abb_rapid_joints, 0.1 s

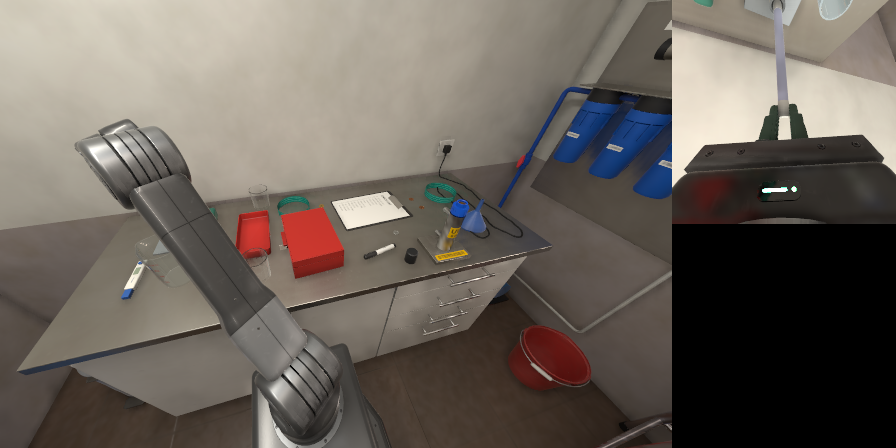R joints -36 49 43 -11 43 15, 771 399 256, 65 31 -69, -43 90 0, 14. Torso joints 459. Base. Camera -86 -22 610, 74 -22 -64, -28 -96 0
MoveAbsJ [-35.8,48.6,43.2,-10.7,42.6,14.9], vmax, fine, tool0;
g_MoveTo 14.4;
Set_torso [458.6];
Set_base [0.0,0.0,0.0];

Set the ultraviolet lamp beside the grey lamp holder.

MoveAbsJ [-35.8,48.7,43.4,-10.8,42.3,15.0], vmax, fine, tool0;
g_MoveTo 10.6;
Set_base [0.2,0.0,0.0];
